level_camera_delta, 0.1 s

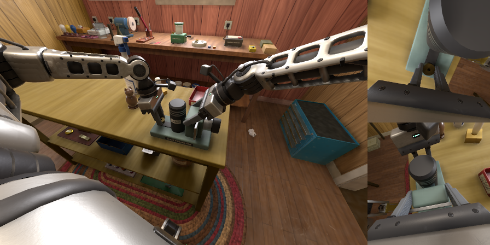R 26 286 330, -65 73 21, 30 0 95, 79. L -95 347 367, 20 98 -4, -18 0 -98, 27. Base. Head 27 45. Camera 1297, 0 70 71, 100 0 0

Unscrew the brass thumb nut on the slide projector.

R500500501500500500493 L500500501501447500491 B500500500 E500499
